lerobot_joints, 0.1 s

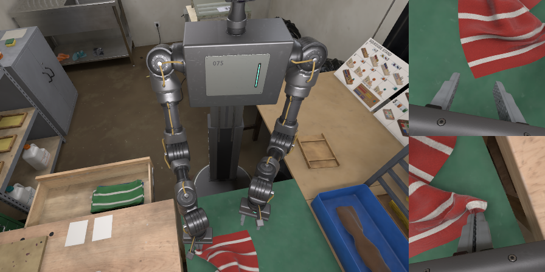R joints 22 -2 -12 75 -13 -89 27, 569 -157 892, 15 0 -99, -4 -100 0, 2. L joints 14 -3 -31 96 7 -92 7, 504 54 943, 28 -9 -96, -30 -95 0, 54. Torso joints 945. Base. Camera 787 -103 1864, -63 -2 -77, 1 100 -4
{"right_j1.pos": 21.8, "right_j2.pos": -2.3, "right_j3.pos": -12.2, "right_j4.pos": 75.5, "right_j5.pos": -12.8, "right_j6.pos": -88.7, "right_j7.pos": 27.2, "right_grip.pos": 2, "left_j1.pos": 13.5, "left_j2.pos": -2.9, "left_j3.pos": -31.3, "left_j4.pos": 96.0, "left_j5.pos": 7.4, "left_j6.pos": -92.5, "left_j7.pos": 6.9, "left_grip.pos": 49, "t1.pos": 945.0, "forward.pos": 0.0, "left.pos": 0.0, "turn_left.pos": 0.0}

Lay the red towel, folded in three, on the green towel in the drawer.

{"right_j1.pos": 21.8, "right_j2.pos": -2.3, "right_j3.pos": -12.2, "right_j4.pos": 75.4, "right_j5.pos": -12.8, "right_j6.pos": -88.6, "right_j7.pos": 27.1, "right_grip.pos": 0, "left_j1.pos": 14.1, "left_j2.pos": -2.6, "left_j3.pos": -32.9, "left_j4.pos": 94.4, "left_j5.pos": 9.1, "left_j6.pos": -91.8, "left_j7.pos": 9.8, "left_grip.pos": 49, "t1.pos": 944.9, "forward.pos": 0.0, "left.pos": 0.0, "turn_left.pos": 0.0}
